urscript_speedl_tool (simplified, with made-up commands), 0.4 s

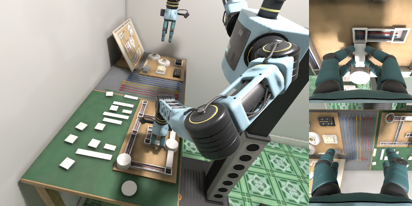R 103 297 977, 0 100 0, -15 0 -99, 112, tips 19 -66 131, 19 66 131, -19 66 131, -19 -66 131. L 81 626 518, -1 100 -1, 17 1 98, 18, tips 18 16 129, 19 -18 130, -19 -18 130, -19 16 130. Base. Camera 658, 6 62 79, 99 -10 0

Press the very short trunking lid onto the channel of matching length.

right: speedl(in_tool([-0.004, 0.000, 0.002, 0.00, 0.00, 0.00]), a=5)
right: rq_move(0)
right: set_thumb([0.000, 0.000, 0.000])
right: set_index([0.000, 0.000, 0.000])
right: set_middle([0.000, 0.000, 0.000])
right: set_ring([0.000, 0.000, 0.000])
left: speedl(in_tool([0.004, -0.001, -0.041, 0.00, 0.00, 0.00]), a=5)
left: rq_move(247)
left: set_thumb([0.000, -0.004, -0.004])
left: set_index([0.000, 0.006, -0.007])
left: set_middle([0.000, 0.004, -0.006])
left: set_ring([0.000, -0.007, -0.008])
set_base([0.000, 0.000, 0.000])
